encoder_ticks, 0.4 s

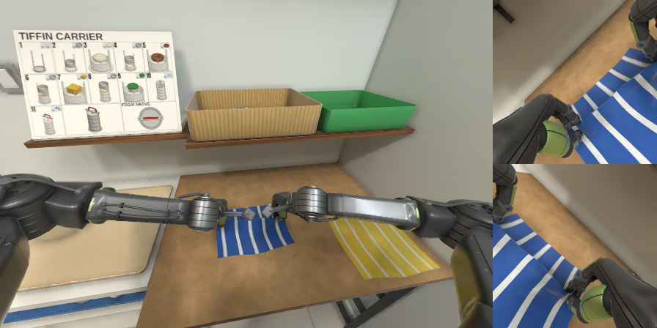R joints 75 56 -87 124 -139 71 -110, 465 -185 827, 3 -1 -100, 99 10 3, 0, tips 16 42 122, 24 53 125, 7 54 124, -10 43 56, -22 42 51. L joints 95 23 -109 114 47 -72 95, 466 17 828, 3 1 -100, -99 15 -3, 0, tips 17 -44 122, 23 -57 125, 6 -54 124, -10 -43 56, -22 -42 51. Torso joints 331. Base. Head -9 34. Camera 110 -14 1317, 81 -12 -57, -15 -99 0
2907,2685,1054,3461,471,2860,792,0,16,42,122,24,53,125,7,54,124,-10,43,56,-22,42,51,3133,2307,807,3341,2582,1227,3125,0,17,-44,122,23,-57,125,6,-54,124,-10,-43,56,-22,-42,51,331,0,0,2048,1951,2440

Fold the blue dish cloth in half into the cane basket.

2922,2696,1066,3484,484,2870,790,0,17,54,118,22,43,121,6,48,121,-10,43,56,-21,41,51,3153,2307,814,3360,2589,1212,3134,0,17,-54,118,22,-50,123,6,-48,121,-10,-43,56,-22,-42,51,328,0,0,2048,1950,2440
